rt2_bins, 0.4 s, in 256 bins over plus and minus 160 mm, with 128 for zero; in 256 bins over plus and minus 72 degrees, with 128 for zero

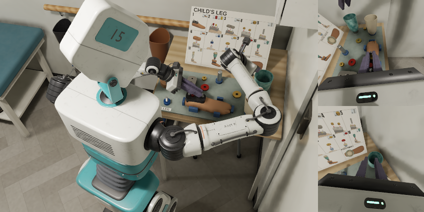R 644 -315 205, 66 -24 -71, -34 -94 0, 26. L 469 -132 116, 30 -71 -63, -92 -39 0, 12. Base. Camera -400 -527 1285, 49 35 -80, 51 -86 -7

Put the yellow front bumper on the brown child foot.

0 128 128 128 128 128 128 204 129 129 125 128 128 128 237 128 128 128
